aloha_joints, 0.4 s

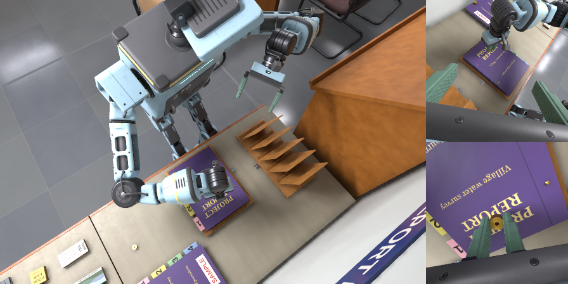R joints 78 41 -65 105 -112 99 -96, 468 -207 90, 0 0 -100, 44 90 0, 19. L joints 109 48 -59 129 -80 64 17, 383 56 400, 20 -73 -65, -94 -34 8, 110. Torso joints 458. Base. Camera 672 -401 1195, -32 28 -90, 69 72 -2
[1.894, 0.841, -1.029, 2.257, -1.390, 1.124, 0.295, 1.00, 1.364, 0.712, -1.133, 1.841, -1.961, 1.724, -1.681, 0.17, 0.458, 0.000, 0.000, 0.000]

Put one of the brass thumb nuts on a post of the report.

[1.893, 0.842, -1.028, 2.258, -1.390, 1.123, 0.295, 1.00, 1.458, 0.544, -1.248, 1.703, -1.956, 1.689, -2.262, 0.00, 0.458, 0.000, 0.000, 0.000]
